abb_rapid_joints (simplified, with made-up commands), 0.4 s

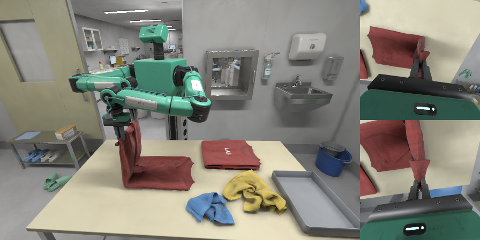R joints 89 11 -88 114 -90 92 76, 411 59 289, 0 1 -100, 45 -89 -1, 8. L joints 78 35 -72 99 82 -102 -92, 595 152 290, -1 0 -100, 45 -90 0, 9. Torso joints 729. Base. Camera 1020 745 679, -77 -48 -42, -51 86 -4
T_ROB_R: MoveAbsJ [89.2,11.3,-87.7,113.8,-89.9,91.8,75.6], v10, fine, tool0;
T_ROB_R: g_MoveTo 8.5;
T_ROB_L: MoveAbsJ [77.9,34.6,-71.9,99.1,81.9,-102.5,-91.5], v10, fine, tool0;
T_ROB_L: g_MoveTo 8.6;
Set_torso [728.7];
Set_base [0.0,0.0,0.0];

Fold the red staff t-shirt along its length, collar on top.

T_ROB_R: MoveAbsJ [89.2,16.4,-87.6,115.8,-90.2,91.8,73.5], v60, fine, tool0;
T_ROB_R: g_MoveTo 7.1;
T_ROB_L: MoveAbsJ [78.7,29.4,-72.5,94.6,80.8,-102.3,-91.7], v60, fine, tool0;
T_ROB_L: g_MoveTo 7.7;
Set_base [-14.5,25.7,0.6];
